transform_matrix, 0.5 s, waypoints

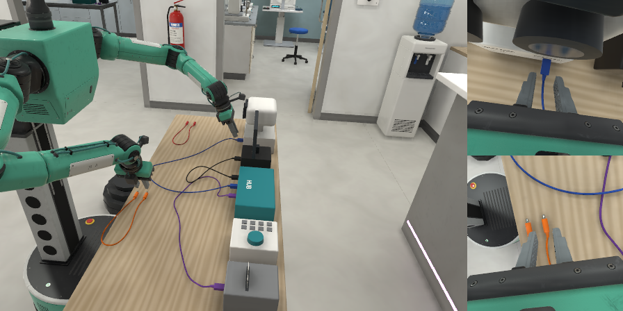R 416 -220 892, 2 42 -91, 100 -5 -1, 24. L 707 205 899, 42 -1 -91, -1 -100 0, 28. Base. Camera 775 -1108 1573, -5 85 -52, 100 8 4
right matrix: 0.048 0.999 0.016 0.416 0.908 -0.050 0.415 -0.220 0.415 -0.006 -0.910 0.892; gripper: 0.024
left matrix: 0.910 -0.006 0.415 0.707 -0.004 -1.000 -0.007 0.205 0.415 0.005 -0.910 0.899; gripper: 0.028
base: 0.000 0.000 0.000

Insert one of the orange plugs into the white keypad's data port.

right matrix: 0.010 1.000 0.004 0.415 0.912 -0.011 0.410 -0.215 0.410 0.000 -0.912 0.873
left matrix: 0.938 -0.007 0.347 0.625 -0.006 -1.000 -0.004 0.206 0.347 0.002 -0.938 0.928
